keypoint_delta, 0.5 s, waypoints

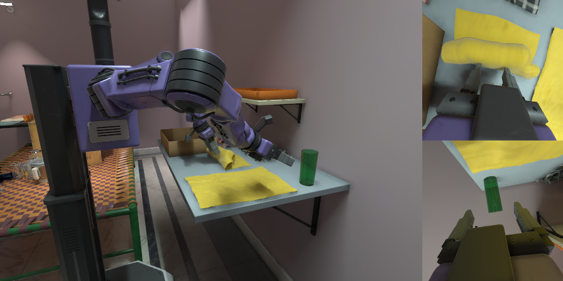R 240 264 751, 80 50 33, -37 -1 93, 92. L 12 330 1047, 44 88 18, 42 -3 -91, 49. Base. Camera 1191, 0 26 97, 100 1 0

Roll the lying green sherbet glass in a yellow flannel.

R500500500 L517499507 B500500500
